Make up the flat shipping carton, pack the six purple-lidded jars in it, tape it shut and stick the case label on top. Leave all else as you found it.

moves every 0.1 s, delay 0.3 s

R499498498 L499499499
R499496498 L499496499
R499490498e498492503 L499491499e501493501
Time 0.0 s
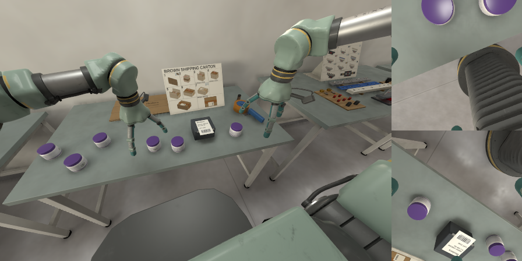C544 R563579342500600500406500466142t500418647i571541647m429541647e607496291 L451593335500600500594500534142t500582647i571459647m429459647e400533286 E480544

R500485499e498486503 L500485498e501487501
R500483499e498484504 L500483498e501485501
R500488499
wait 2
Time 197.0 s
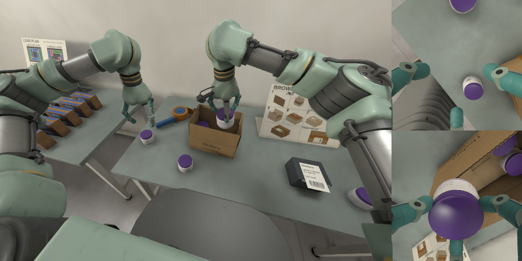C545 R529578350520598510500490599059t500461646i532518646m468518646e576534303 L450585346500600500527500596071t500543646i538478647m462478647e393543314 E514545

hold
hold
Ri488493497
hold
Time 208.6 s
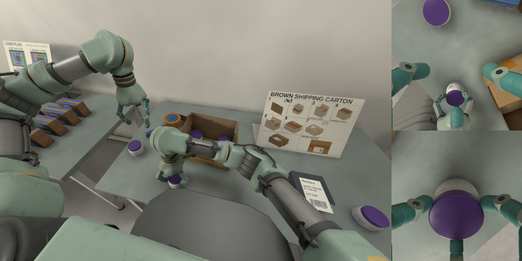C545 R479634310500600500488500401063t500460646i534520646m466519646e547592300 L447585346500600500527500596071t500543646i538478647m462478647e389544311 E514545

Rt500512497i484491495m516491495
Rt500510498i486492496m514492496
Rt500509498i487492496m512493496
Rt500508498i488493497m511493497
Ri489493497
Rt500507498m510494497
R500498499i490494497 Lt500505500i503498500m496498500
R500492499 Lt500508500i506497500m493496500
R500484499t500508498i489493497m511494497
R501471499
R502460499 L500499499500499500500m499499500
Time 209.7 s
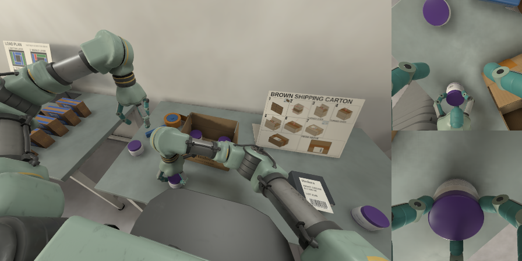C545 R479634310500600500488500401059t500461646i532519646m468518646e547592300 L447585346500600500527500596075t500546646i539477647m461477647e389544311 E514545

R507453503500501499500 L494507500500492500500i501499500
R513450508499502498500 L487516502500483500500
R520446515498504496500e510446514 L481524504500473500500
R525442520498505494500e511440512 L478527505500467500500
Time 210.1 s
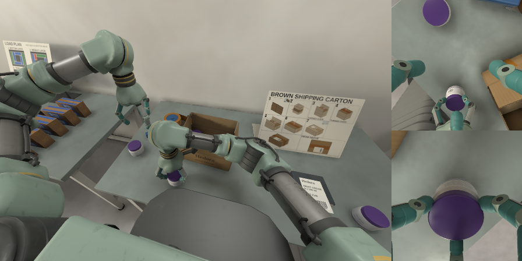C545 R480625311500600501488501401059t500461646i532518646m468518646e548582304 L447585346500600500526500597085t500551646i544475647m456475647e389544311 E514545

R528438523497506492500e513431509 L478526506500462500500
R531436525497507491500e513422505 L479525505500460500500
R534437527497508490500 L480524505501459500500
R536439529497508490500 L481524504500460501500
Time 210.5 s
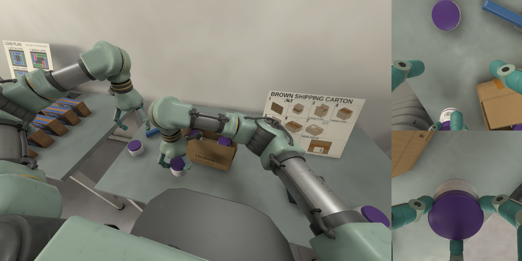C545 R485610315504600499484500401059t500461646i532518646m468518646e550569307 L442592347500600500500500600086t500551646i544475647m456475647e386547309 E514545

R540444532498508490500e508434492 L482524504501460501500
R543451535498507490500e507444490 L482525504500460500500
R548464539499507491500e508457491 L482526504500459500500
R551478540499506492500e508474494 L482527504500459500500
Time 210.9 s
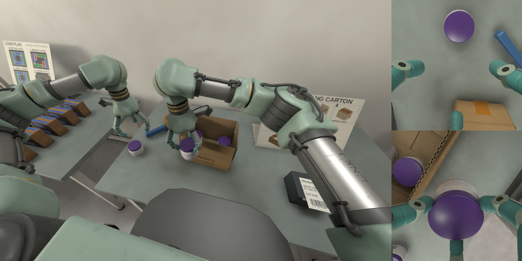C545 R496592324514599495476498403059t500461646i532518646m468518646e554546308 L435600349500600500459500591086t500551646i544475647m456475647e382550305 E514545

R549494536499505494500e510491498 L481530504500460500500
R543506529 L480534505501462500500
R529508518500502497500 L481538504501471500500
R516506509 L484540503501481500500
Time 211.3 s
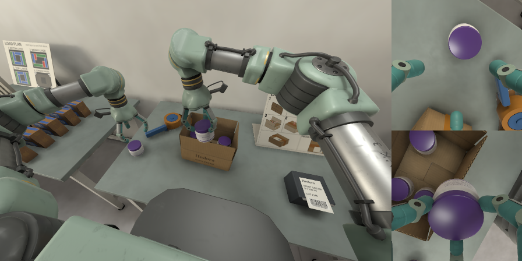C545 R510582336523597492469499405059t500461646i532518646m468518646e557531305 L430609351500600499424501566086t500551646i544475647m456475647e380553302 E514545

L489530501
L494517500
hold
hold
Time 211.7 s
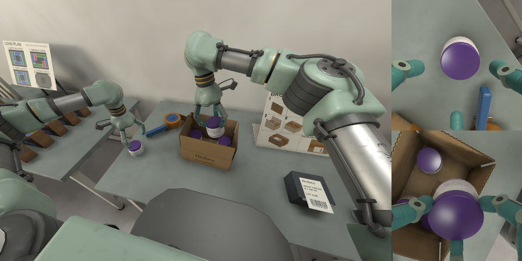C545 R519584342526596490467499406059t500461646i532518646m468518646e561532305 L423622352500600500408500539086t500551646i544475647m456475647e377557299 E514545

Rt500509498i488493496m511493497
hold
R502500498 L501500498
R506512498500499500500 L500507498
R511528497500498500500 L500516497500500501500t500497500i497501500m502501500
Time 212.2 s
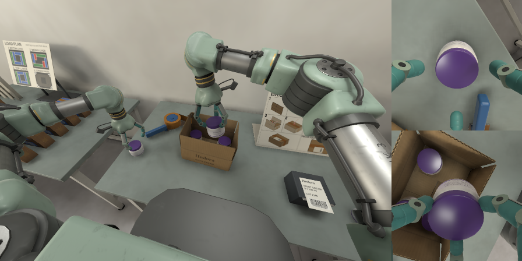C545 R519584342526596491467500406059t500461646i532518646m468518646e561532305 L423624353500600500408500538086t500551646i544475647m456475647e377558299 E514545

R516545496 L500522497t500495500i495503500m505503500
R519557494 L500524498t500497500i497502500m503502500
R520564493 L500521498t500496500i495503500m506503500
R520567492 L500516499t500488498i486508497m514508497
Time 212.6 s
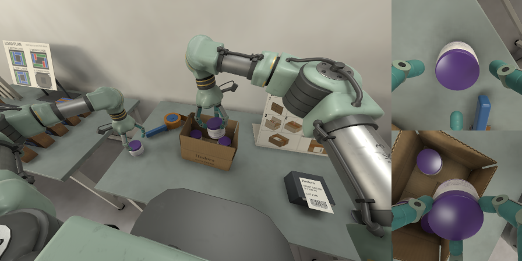C545 R521589342526596491468500405059t500461646i532518646m468518646e564537306 L423626353500600500408500538083t500550646i543475647m457475647e377559299 E514545

R518563492 L500510498t500495500i496503500m504503500
R516557492e514553497 Lt500496501i496502501m503502501
R514549493 Lt500496500i494503500m505503500
R512542494 Lt500487497i483510495m516509495
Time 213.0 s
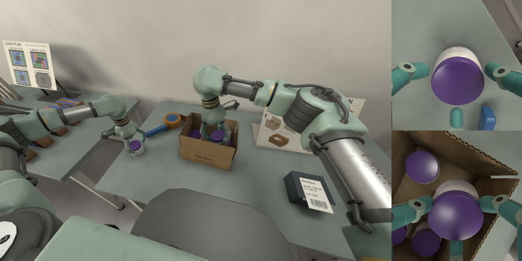C545 R526606340526596491468499405059t500461646i532518646m468518646e570548307 L423633352499600500408500538068t500543646i536479646m464479646e378561299 E514545

R510533495 Lt500480494i476514490m524514490
R507525496 Lt500484496i480511493m520511493
R505516497 L501498499t500487497i483510495m516509495
R503510497t500507499i492494498m509495498 Lt500488497i486508495m514508495
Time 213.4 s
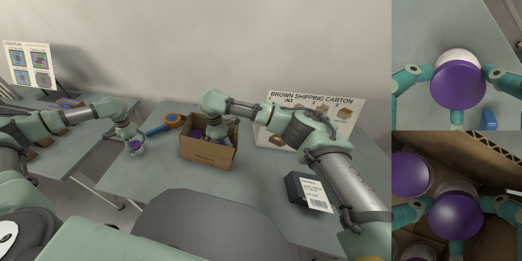C545 R530624338526596491468499405059t500461646i532518646m468518646e575565305 L422634352499600500408499538059t500539646i532482646m468482646e378562299 E514545

Rt500502500i497498500m503498500 Lt500489498i487508496m513508496
Rt500499500i501500500m499500500 Lt500490498m512507497
Rt500498500i502501500m498501500 Li488507497
Rt500497500i503502500m497502500 Lt500491498i489506497m511507497
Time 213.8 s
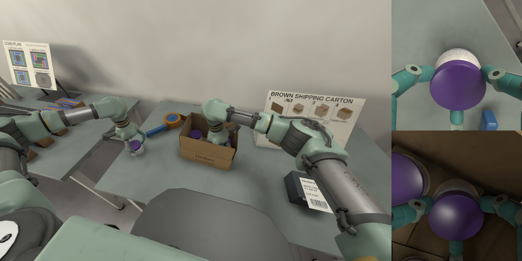C545 R532630338526596490468499405059t500461646i532518646m468518646e576569305 L422634352499600500408499538059t500539646i532482646m468482646e378562299 E514545

Ri503502500m497502500
Ri503502500m497502500 Lm511506497
Rm498502500
Ri502502500 Lm510506497
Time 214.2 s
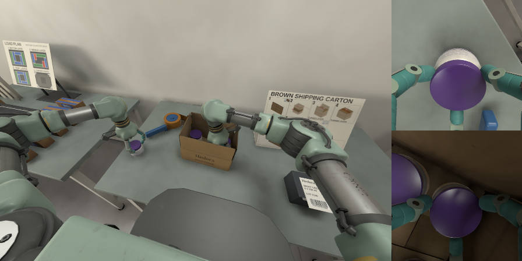C545 R532630338526596490468499405064t500459646i534519646m466519646e576569305 L423634352499600500408499538059t500539646i532482646m468482646e378562299 E514545

Ri503502500
hold
hold
Ri503501500
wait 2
R501492498i504501500 L501491499
R501485499 L501483499
R498474500 L501470499
R495464501 L501461499
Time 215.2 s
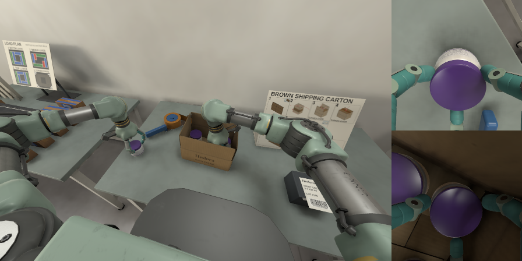C545 R532630338526596490468499405069t500457646i536521646m463521646e576569304 L423634352499600500408500538059t500539646i532482646m468482646e378562299 E514545

R489450502 L501466498
R485438504i500500501 L501477498
R482429505i498500500
R484428504t500495500i502502500m496503500 L502494499
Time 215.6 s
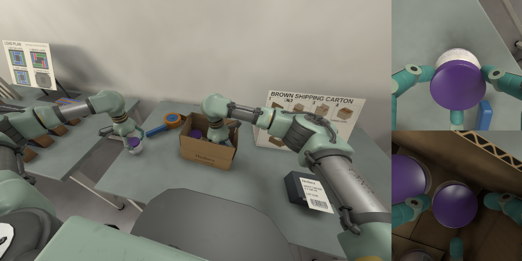C545 R531621338526596491468500405071t500457646i539522646m463521646e575561306 L423625352500600500408499538059t500539646i532482646m468482646e377558299 E514545

R498442496500502501500t500492500i505503500m493504500e497457497 L512487500500501500500
R518460485501505501500e520471493 L526476500500502500500
R538475475502508501500 L541463501501504500500
R552482468503511501500 L551455501502506500500
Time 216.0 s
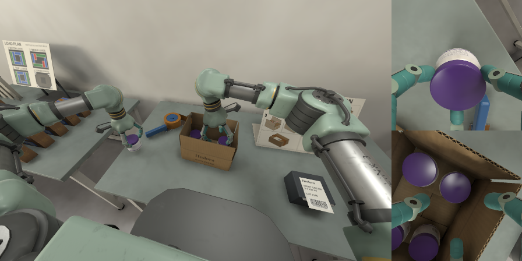C545 R526603340526596491468500405075t500454646i540523647m461523646e571548307 L423623352500600500408500538059t500539646i532482646m468482646e377558299 E514545

R559483464504513502500 L557450501502508500500
R561484462505515502500 L558448501503509499500i490507497m510507497
R562486461505517502500 L560448501503510499500
R563489461505518502500 L561449501503510499500
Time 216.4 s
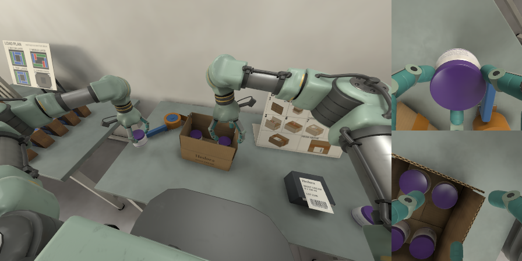C545 R538594332524597492459502409085t500449646i544525647m456525646e585537301 L436611353500600501410499543059t500539646i532481646m468482646e383554306 E514545

R565492462505519502500e564495456 L564452501503511500500
R566495463505520502500e563501452 L566455501503511500500
R566498464505521503500e560505448 L569460501504511500500
R566501464504522503500e558510444 L571464501504511500500
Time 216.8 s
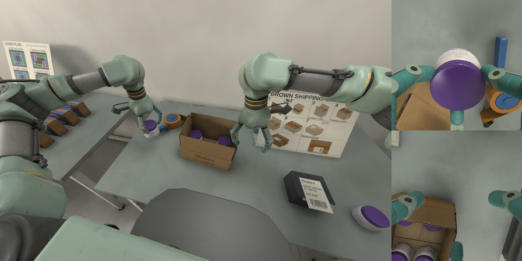C545 R557591321520598493443506418085t500449646i544525647m456525646e606533289 L454596354501600504415499552059t500540646i532482646m468482646e394545316 E514545

R566504465504523503500 L573470501504511500500
R566507466504523503500 L575475501504511500500
R566511467505523503500 L576483501504510499500
R566514468505523503500 L577490501503509499500
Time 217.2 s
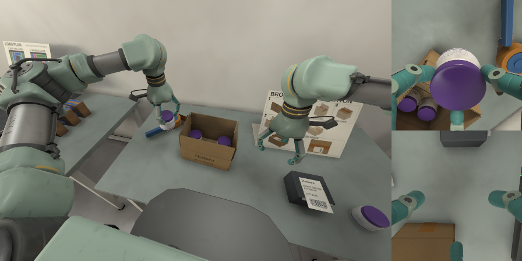C545 R577591310516599494426508433085t500449646i544525647m456525646e624535272 L475585355501600508421496562059t500540646i532482646m468482646e409537325 E514545

R565517468504523503500 L576496502503508499500
R565518469504523503500 L574501502503508500500
R565519470503523503500 L565506502
R564520471503523503500 L554510502502505500500
